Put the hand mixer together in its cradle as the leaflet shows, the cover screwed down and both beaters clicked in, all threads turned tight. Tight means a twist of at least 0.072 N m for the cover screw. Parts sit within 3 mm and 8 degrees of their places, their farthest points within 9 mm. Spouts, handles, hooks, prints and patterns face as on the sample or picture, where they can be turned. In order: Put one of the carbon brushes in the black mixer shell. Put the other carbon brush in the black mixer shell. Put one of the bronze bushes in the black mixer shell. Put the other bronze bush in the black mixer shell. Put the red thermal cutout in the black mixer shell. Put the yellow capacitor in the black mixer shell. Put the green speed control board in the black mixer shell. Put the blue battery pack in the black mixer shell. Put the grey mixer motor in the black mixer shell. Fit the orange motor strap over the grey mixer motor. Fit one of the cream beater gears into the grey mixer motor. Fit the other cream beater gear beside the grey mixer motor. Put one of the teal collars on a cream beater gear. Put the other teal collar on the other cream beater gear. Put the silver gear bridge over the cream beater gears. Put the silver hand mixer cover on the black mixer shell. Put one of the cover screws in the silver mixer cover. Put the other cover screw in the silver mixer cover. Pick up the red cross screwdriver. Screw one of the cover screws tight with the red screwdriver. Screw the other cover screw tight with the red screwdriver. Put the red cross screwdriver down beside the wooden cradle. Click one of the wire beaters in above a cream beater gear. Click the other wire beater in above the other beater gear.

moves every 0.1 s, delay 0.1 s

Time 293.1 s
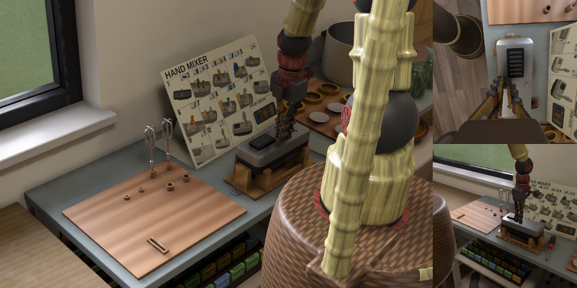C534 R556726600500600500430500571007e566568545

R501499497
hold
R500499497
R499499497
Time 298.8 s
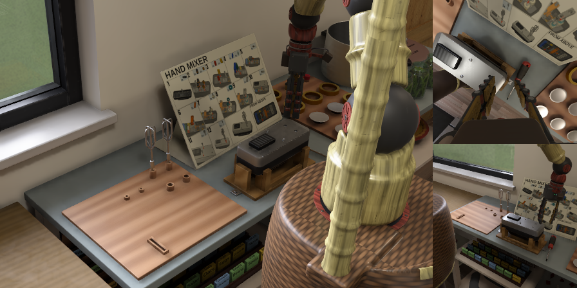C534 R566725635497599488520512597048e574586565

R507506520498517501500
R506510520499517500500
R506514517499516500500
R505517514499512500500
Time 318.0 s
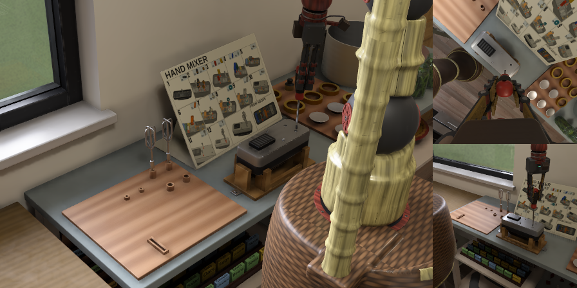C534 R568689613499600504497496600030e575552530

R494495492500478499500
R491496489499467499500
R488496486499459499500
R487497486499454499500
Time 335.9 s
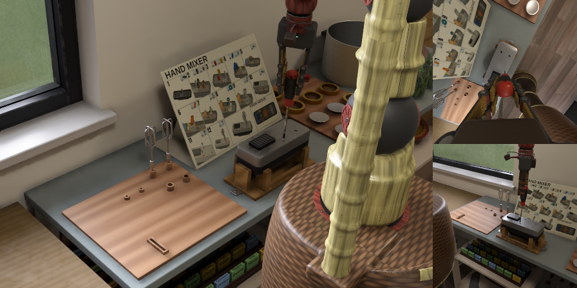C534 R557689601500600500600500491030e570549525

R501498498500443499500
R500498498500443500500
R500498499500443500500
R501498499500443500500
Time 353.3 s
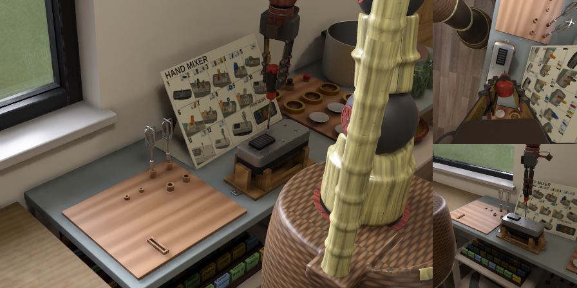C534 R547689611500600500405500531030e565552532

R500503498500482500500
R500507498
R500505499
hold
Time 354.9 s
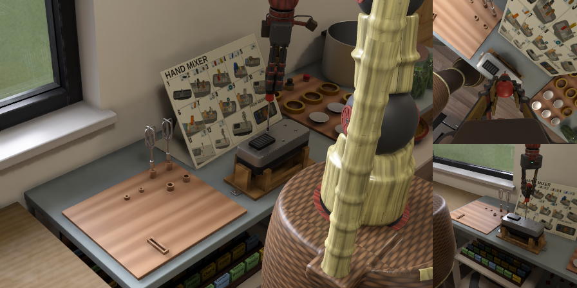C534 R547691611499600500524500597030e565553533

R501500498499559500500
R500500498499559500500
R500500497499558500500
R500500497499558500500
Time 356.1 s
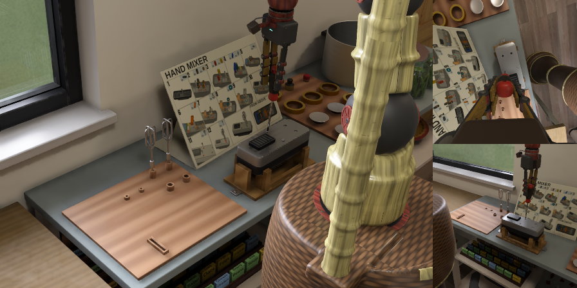C534 R547691611500600501533501406030e565553533

R500499497499534500500
R500495497500519500500
R500491497
R500491498
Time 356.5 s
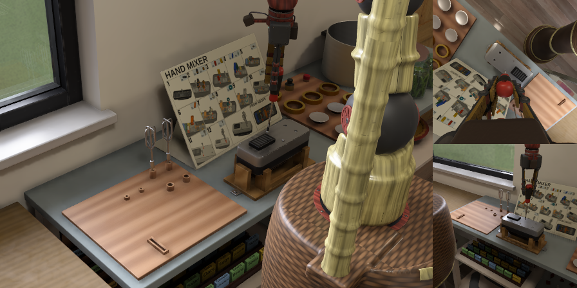C534 R547691611500600501492501400030e565552532

R500495499499499500500
R500498499499489500500
R500498499500475500500
R500498498501460500500
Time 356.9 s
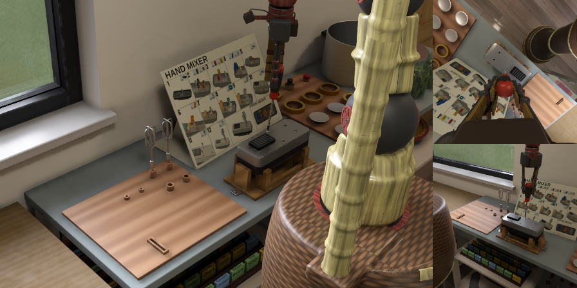C534 R547689611500600500504500400030e565552532

R501497497501449500500
R501497498500444500500
R501498498500443500500
R500499499500443500500
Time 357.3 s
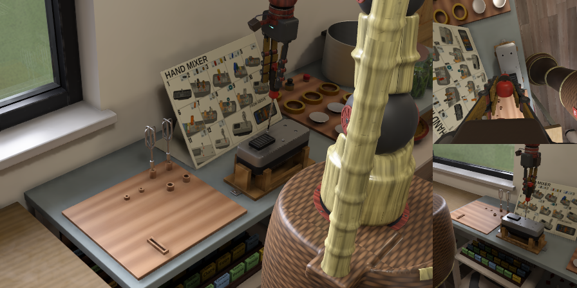C534 R547689611500600500571500430030e565552532

R500498499500443500500
R500498499500443500500
R501498498501443500500
R501498498501443500500
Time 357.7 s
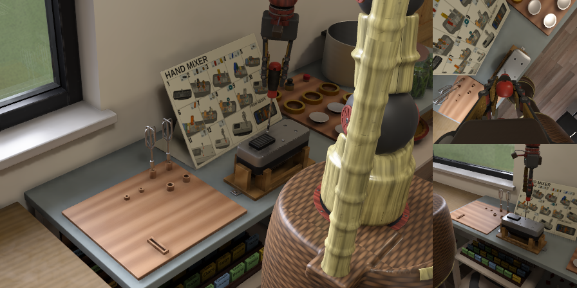C534 R547689611500600500600500507030e565552532

R501497498500442500500
R500498499500442499500
R500499500501443500500
R500498499501443500500
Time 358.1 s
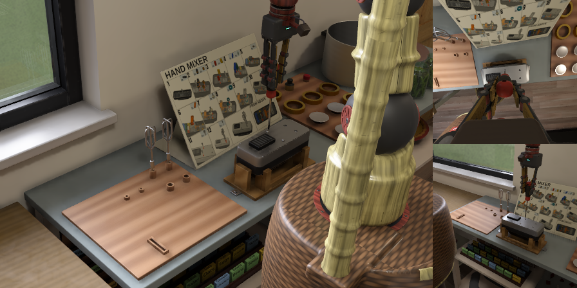C534 R547689611500600500560500580030e565552532

R500497498500443500500
R500497498500442500500
R500498499501442500500
R500498499501443500500
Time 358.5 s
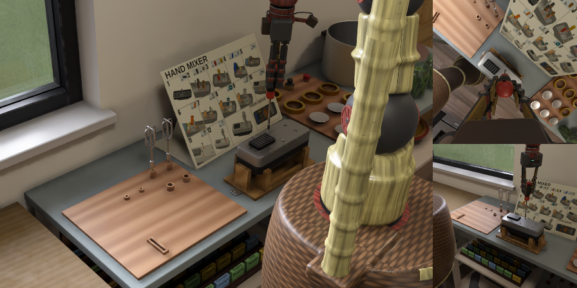C534 R547689611500600500479500598030e565552532

R500498499501443500500
R499498499500443500500
R499498498500445500500
R500498498501454500500
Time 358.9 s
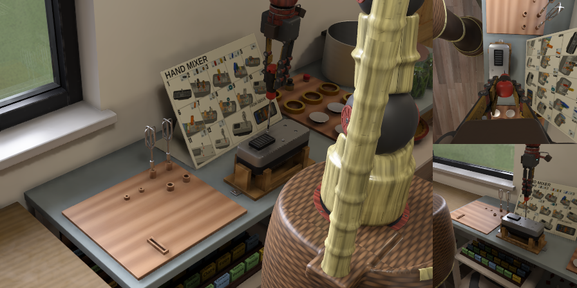C534 R547689611500600500413500549030e565552532

R500499498501467500500
R500503498500482500500
R500507498
R500506499
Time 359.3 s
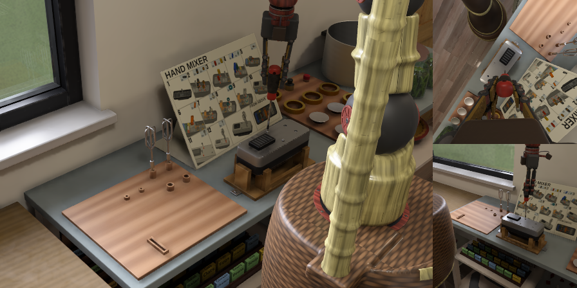C534 R547691611500600500400500509030e565553533

R500501498
hold
hold
R500500498500512500500
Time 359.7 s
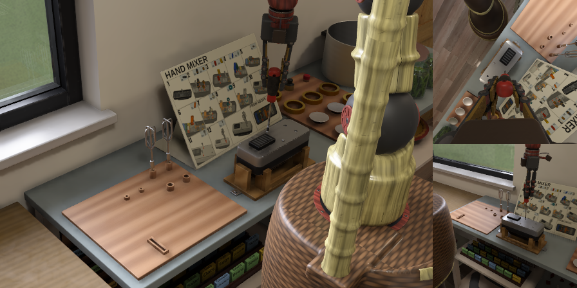C534 R547691611500600500400500509030e565553534

R500500498500526500500
R501500498500541500500
R501500498500552500500
R501500498500557500500
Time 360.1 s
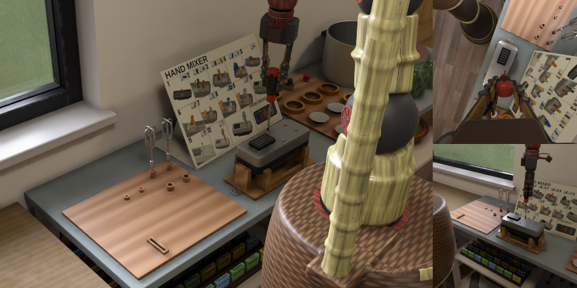C534 R547691611500600500414500551030e565554534

R501500498500558500500
R501500497500558500500
R501500497500559500500
R501500497500559500500
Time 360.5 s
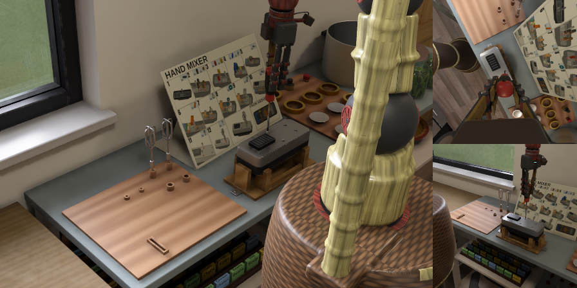C534 R547691611499600500482500598030e565553533

R501500497499558500500
R501500497499558500500
R501500497499559500500
R500500497499559500500
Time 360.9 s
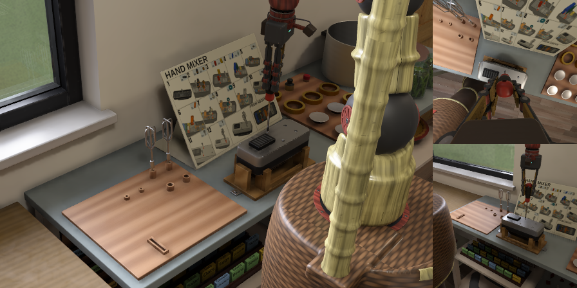C534 R547691611499600501554500584030e565553533

R500500497499558500500
R500500497499558500500
R500500497499559500500
R500500497499559500500
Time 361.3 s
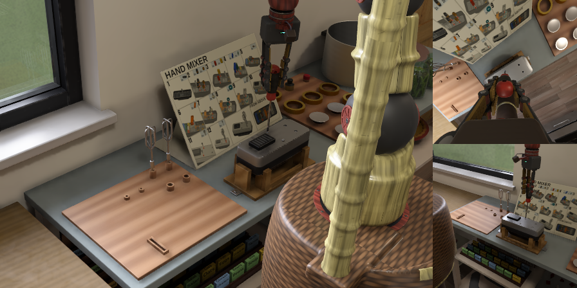C534 R547691611499600501600501504030e565553533

R500500497499558500500
R500500497499558500500
R500500497499559501500
R500500497499559501500
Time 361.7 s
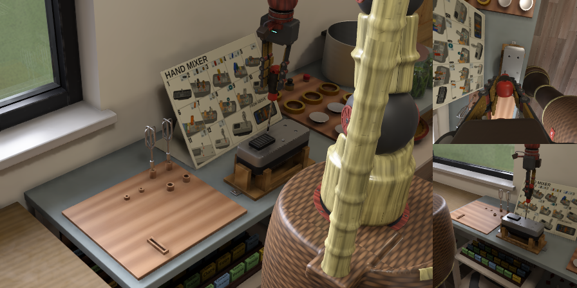C534 R547691611500600501576501435030e565553533

R500500497499557501500
R499500497499547500500
R499499497499534500500
R500495497499518501500
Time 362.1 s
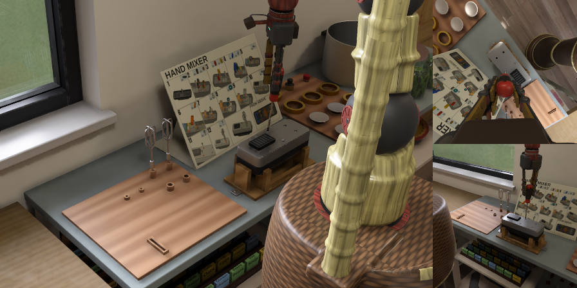C534 R547691611500600501501501400030e565553533

R500491497499507501500
R500491498
R500494499500498500500
R500498499500488500500
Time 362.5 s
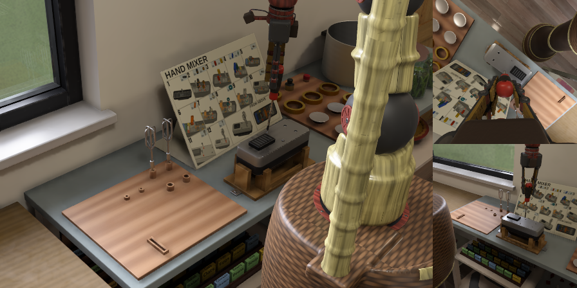C534 R547689611500600500491500400030e565552532

R500498499501476500500
R500498498501461500500
R501497498500449500500
R501498498500444500500
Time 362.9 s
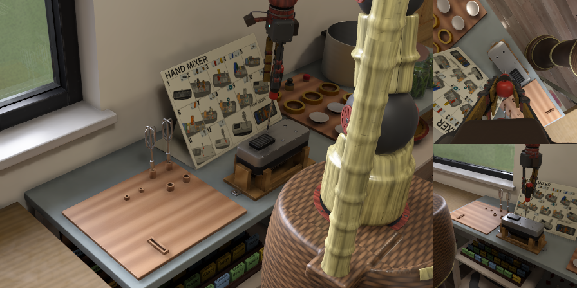C534 R547689611499600500535500406030e565552532

R501498498500443500500
R500498498501442500500
R500498498501442500500
R501498498500443499500
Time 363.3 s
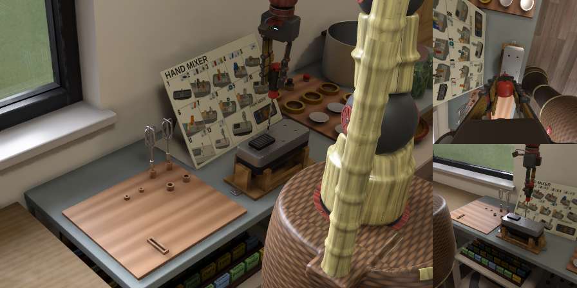C534 R547689611499600500594501465030e565552532

R501498499500443499500
R500498499500443500500
R500498499500443500500
R500498499501443500500
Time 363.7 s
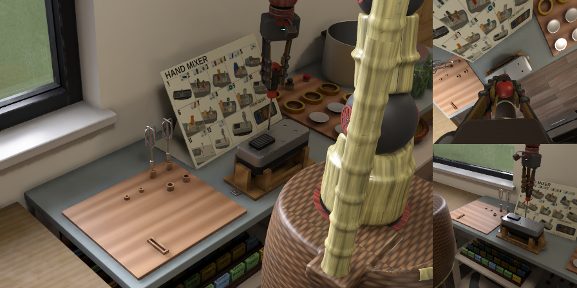C534 R547689611500600500588500547030e565552532

R500498499501442500500
R500498498500442500500
R500498498500443500500
R500498499500443500500
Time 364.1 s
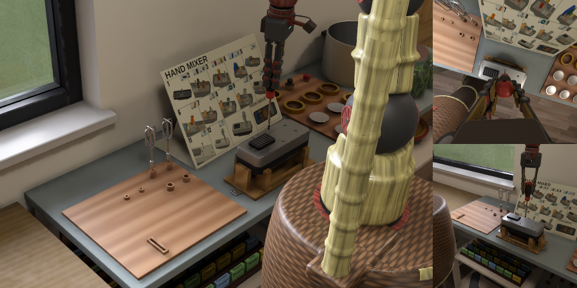C534 R547689611500600500522500598030e565552532

R500498499501443500500
R500498499501443500500
R500498499500443500500
R500498498500442500500
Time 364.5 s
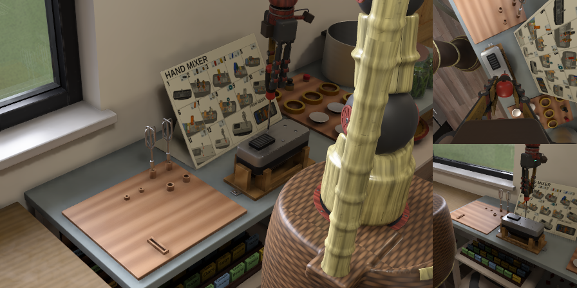C534 R547689611500600500441500581030e565552532

R500498499501444500500
R500497498501455500500
R500498498500467500500
R500503498500482500500
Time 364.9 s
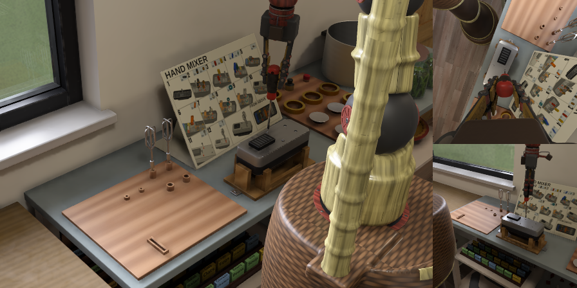C534 R547689611500600500402500521030e565552532

R500507499500494500500
R500505498
R500501498
hold
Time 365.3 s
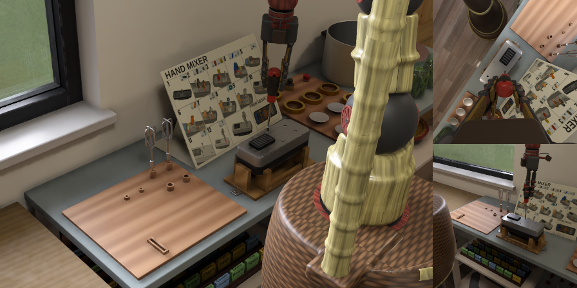C534 R547691611500600500401500510030e565553533

hold
R500500498500511500500
R501500498500525500500
R501500498500539500500
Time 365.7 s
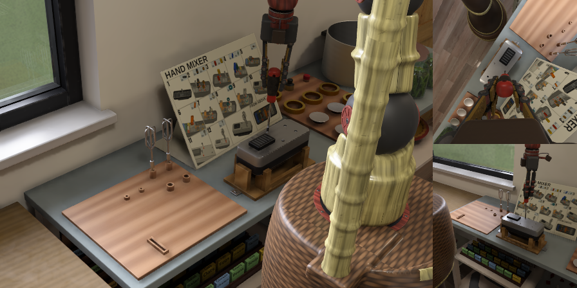C534 R547691611500600500402500521030e565553534

R501500498500550500500
R501500498500555500500
R501500498500556500500
R501500497500556500500
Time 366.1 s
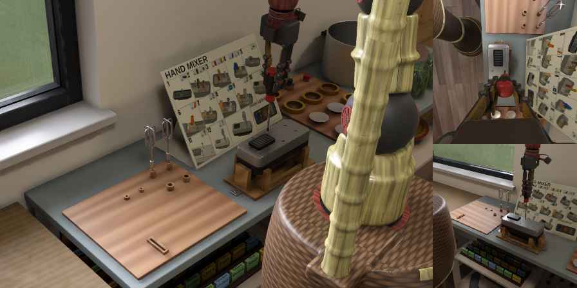C534 R547692611499600500441499581030e565553534

R501500497500556500500
R501500497500556500500
R501500498499556500500
R501500498499556500500
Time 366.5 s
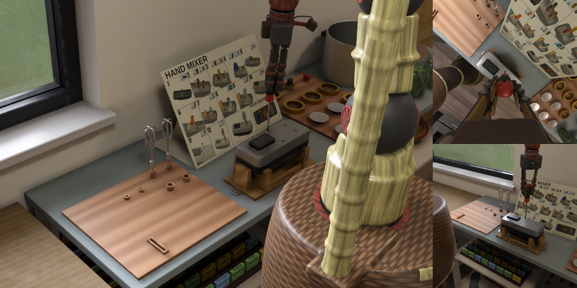C534 R547692611499600501518499598030e565553533

R501500497499556499500
R500500497499556499500
R501500496499556499500
R501500496499556500500
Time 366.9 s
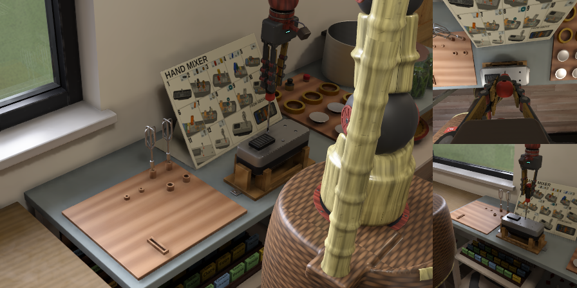C534 R547692611499600500585500553030e565553533

R501500496499556500500
R500500497499556500500
R500500497499556500500
R500500497499556500500
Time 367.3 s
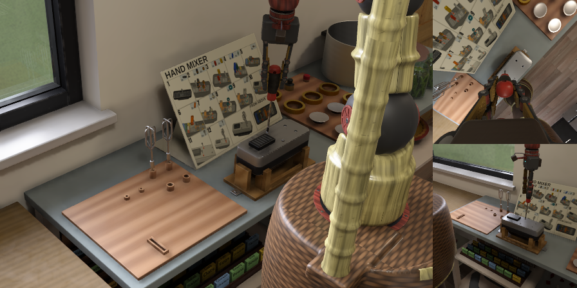C534 R547692611499600501597501474030e565553533

R500500497499556500500
R500500497499556500500
R500500497499554500500
R500500497499541500500
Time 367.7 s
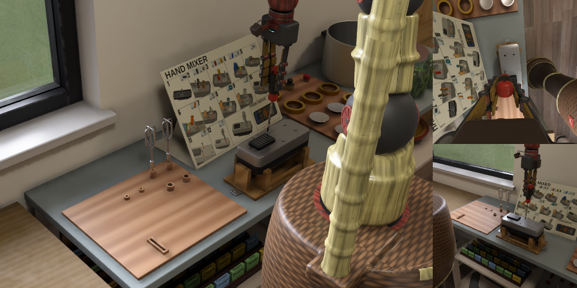C534 R547692611500600501556501417030e565553533

R500500497499528500500
R500500497499528500500
R500500497499534500500
R500500498499538500500
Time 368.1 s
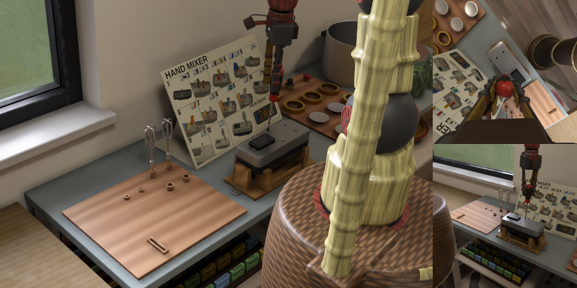C534 R547692611500600501507501400030e565553533

R500500498499538501500
R500500498499538501500
R500500497499538500500
R499500497500538500500
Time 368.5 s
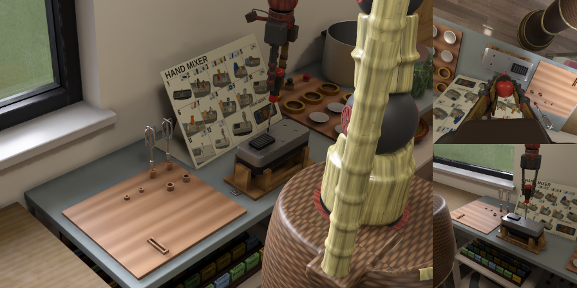C534 R547692611500600500448500415030e565553533

R500499497500537500500
R500499498499531501500
R501499498499522501500
R500499498499512500500
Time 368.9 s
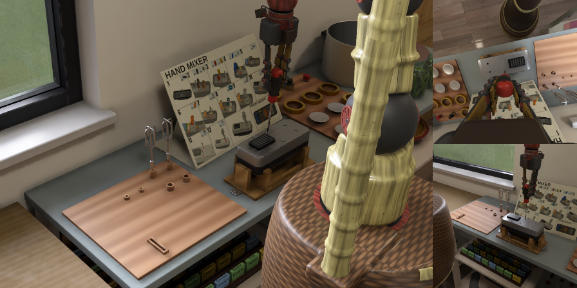C534 R547692611500600501414500449030e565553533

R500499498500504500500
hold
hold
R500495498
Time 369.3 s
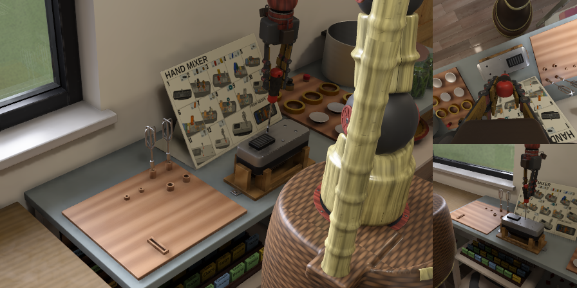C534 R547692611500600501411500455030e565553533

R500491498
R500490498
R500494498500498500500
R500498498500488500500
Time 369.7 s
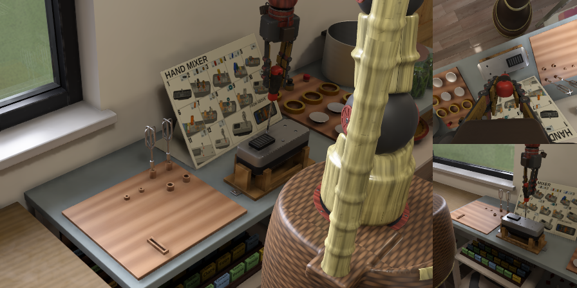C534 R547689611500600500411500455030e565552532

R500498499500476500500
R500498499500462500500
R500498499500452500500
R500498498500447500500
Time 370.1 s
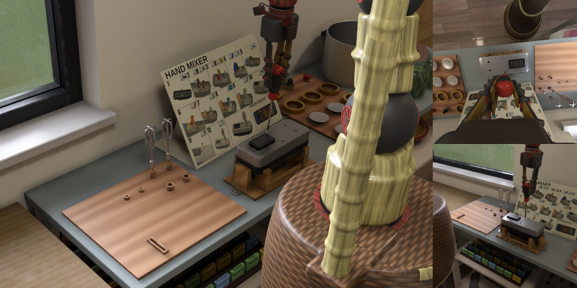C534 R547690611500600500438500421030e565552533

R500497498501445500500
R500497498501445500500
R500498498500445500500
R500499497500445500500
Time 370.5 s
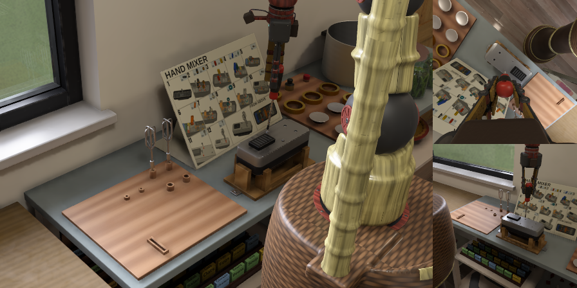C534 R547689611500600500515500401030e565552532

R501498498500445500500
R501498498500445500500
R501498498500445500500
R501498499501445500500
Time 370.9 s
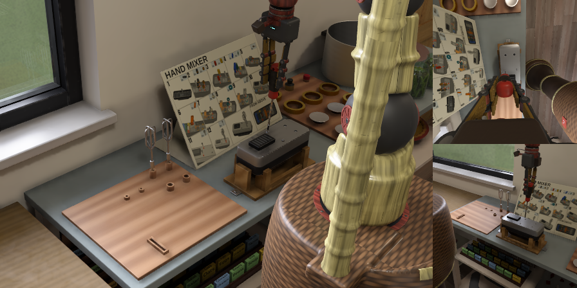C534 R547690611500600500582500443030e565552532

R500498499501445500500
R500498498500445500500
R500498498500445499500
R501498499501445500500
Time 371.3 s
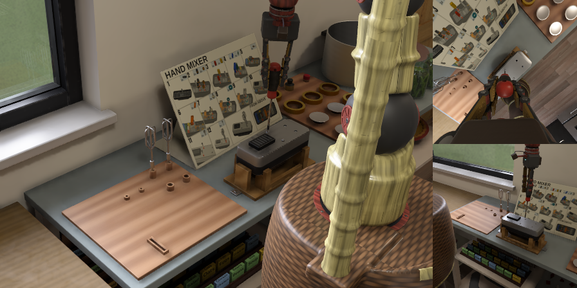C534 R547690611499600500598501521030e565552532

R500498499501445500500
R501498499500446500500
R500498499500445500500
R500498499501445500500
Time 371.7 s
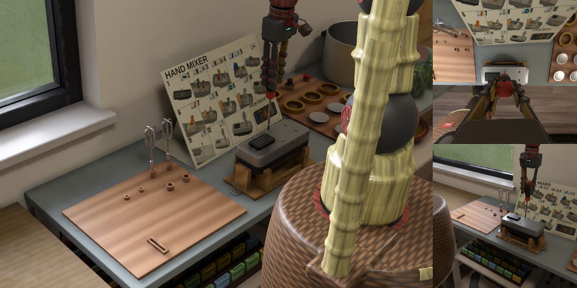C534 R547690611500600500560500580030e565552532

R500498499501445500500
R500497498501445500500
R500498498500445500500
R500498499500445500500
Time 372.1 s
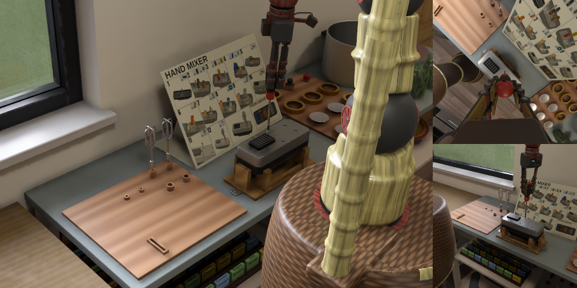C534 R547690611499600500482500598030e565552532

R500498499501445500500
R499498499501445500500
R499498498501447500500
R500498498500457500500
